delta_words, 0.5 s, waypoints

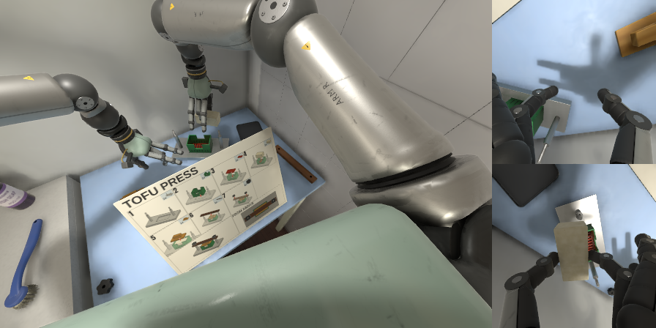R -152 414 522, 0 100 -1, -22 -1 -98, 39, tips 0 -30 145, 23 88 139, 0 27 146, -23 89 139. L -339 510 350, 17 99 1, -98 17 -10, 58, tips 0 45 145, 23 -102 129, 0 -31 147, -23 -102 129. Base. Camera 608, 0 82 57, 100 0 0

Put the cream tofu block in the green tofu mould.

R left 59 down 54 near 22 ccw 10 close 15t500505499i500500500m500494498r500500500 L left 76 down 16 near 78 tipaway 4 cw 44 tipleft 7 close 15t500490499i500503503m500509499r500503503 B500500500
